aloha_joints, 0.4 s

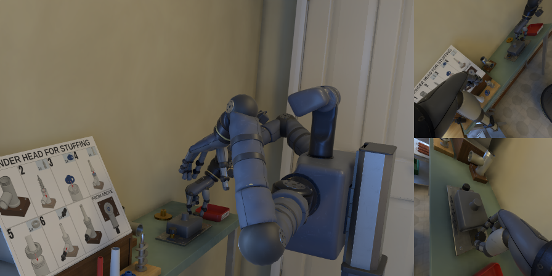R joints 116 47 -125 118 -99 33 -152, 493 -114 47, 0 0 -100, 67 74 0, 12, tips 17 28 124, 15 65 125, 7 45 63, -10 42 57, -22 42 51. L joints 98 98 -31 128 123 -105 24, 250 350 317, 0 0 -100, -94 34 0, 96, tips 15 12 123, 21 -106 124, 4 -106 125, -13 -107 122, -28 -104 102. Torso joints 619. Base. Camera -262 1520 669, 40 -90 -19, -91 -42 7
[1.702, 1.705, -0.535, 2.227, 2.154, -1.830, 0.412, 1.00, 0.015, 0.012, 0.123, 0.021, -0.106, 0.124, 0.004, -0.106, 0.125, -0.013, -0.107, 0.122, -0.028, -0.104, 0.102, 2.022, 0.814, -2.186, 2.056, -1.723, 0.584, -2.656, 0.12, 0.017, 0.028, 0.124, 0.015, 0.065, 0.125, 0.007, 0.045, 0.063, -0.010, 0.042, 0.057, -0.022, 0.042, 0.051, 0.619, 0.000, 0.000, 0.000]

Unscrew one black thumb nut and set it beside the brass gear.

[1.702, 1.706, -0.535, 2.225, 2.153, -1.830, 0.410, 1.00, 0.015, 0.012, 0.123, 0.021, -0.106, 0.124, 0.004, -0.106, 0.125, -0.013, -0.107, 0.122, -0.028, -0.104, 0.102, 1.967, 0.759, -2.092, 2.161, -2.122, 0.928, -1.847, 0.15, 0.017, 0.027, 0.124, 0.015, 0.068, 0.125, 0.007, 0.044, 0.063, -0.010, 0.042, 0.057, -0.021, 0.042, 0.051, 0.619, 0.000, 0.000, 0.000]
